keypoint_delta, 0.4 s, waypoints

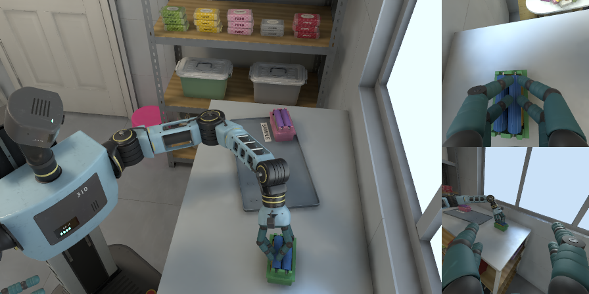R -339 662 253, 94 7 33, 34 -22 -92, 112, tips 19 -66 131, 19 66 131, -19 66 131, -19 -66 131. L 133 900 510, 5 81 -58, -97 18 17, 4, tips 19 10 131, 19 -10 131, -19 -11 131, -19 10 131. Base. Camera 987, -1 70 71, 100 1 0

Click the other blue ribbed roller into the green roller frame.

R504500500500500500500500500 L471450520449508508547492492t500530500i500470500m500468499r500534499 B500500500
